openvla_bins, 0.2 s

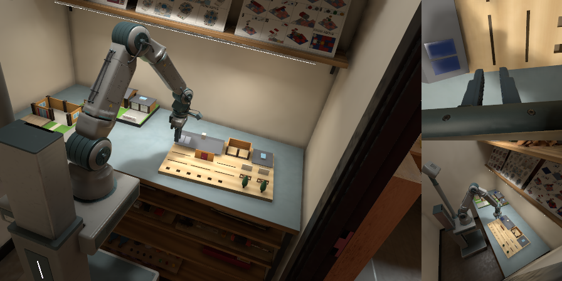R -155 -13 1341, -16 82 55, -21 51 -83, 21. Base. Camera 854, 15 -82 -55

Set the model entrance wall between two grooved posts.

164 139 126 128 128 128 49 128 128 128
